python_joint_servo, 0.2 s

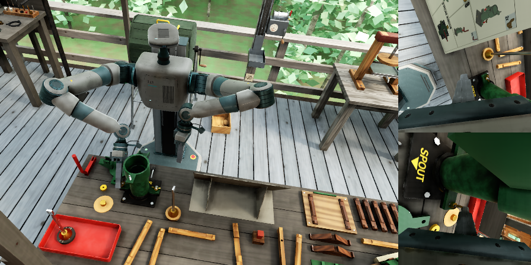R joints 110 26 -124 125 -145 67 22, 667 -81 100, 76 11 -64, 64 9 76, 0. L joints 127 43 -118 136 -93 67 -8, 508 181 165, 34 -5 -94, 93 -14 34, 0. Torso joints 608. Base. Camera 1307 310 1206, -69 -4 -72, -14 99 8
right.servo_j([1.916, 0.448, -2.168, 2.173, -2.524, 1.177, 0.379])
right.gripper.move(0.000)
left.servo_j([2.214, 0.746, -2.064, 2.366, -1.624, 1.164, -0.131])
left.gripper.move(0.000)
torso.move(0.608)
base.move(0.000, 0.000, 0.000)

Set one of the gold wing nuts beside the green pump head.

right.servo_j([1.954, 0.447, -2.168, 2.180, -2.489, 1.165, 0.373])
left.servo_j([2.215, 0.747, -2.063, 2.367, -1.623, 1.165, -0.132])
